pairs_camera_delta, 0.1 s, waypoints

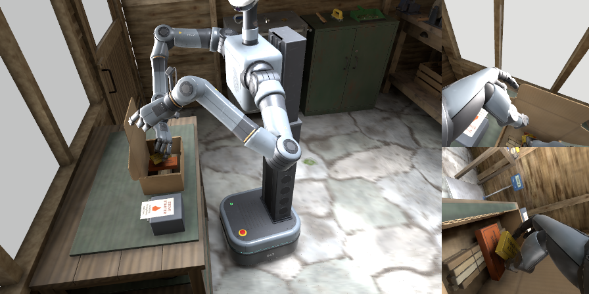R -250 34 1242, -33 90 30, 48 43 -76, 29, tips 15 12 123, 26 70 125, 6 45 63, -14 42 56. L -260 -91 1022, -44 27 86, 72 -47 52, 44, tips 17 -5 124, 27 -87 125, 6 -44 75, -13 -40 66. Base. Camera 893, -7 -78 -62

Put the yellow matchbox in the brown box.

R: position x=+2 y=+16 z=+12 rotation rx=-0.4 ry=-0.1 rz=-0.4 grip=-15 thumb thumb_x=+2 thumb_y=+12 thumb_z=-1 index index_x=-1 index_y=-10 index_z=-3 ring ring_x=+0 ring_y=+0 ring_z=+0 | L: position x=+0 y=+0 z=+0 rotation rx=-0.2 ry=+0.1 rz=+0.0 grip=-1 thumb thumb_x=+0 thumb_y=+1 thumb_z=+0 index index_x=+0 index_y=+0 index_z=+0 middle middle_x=+0 middle_y=+0 middle_z=+0 ring ring_x=+0 ring_y=+0 ring_z=+0 | base forward=+0 left=+0 turn_left=+0.0
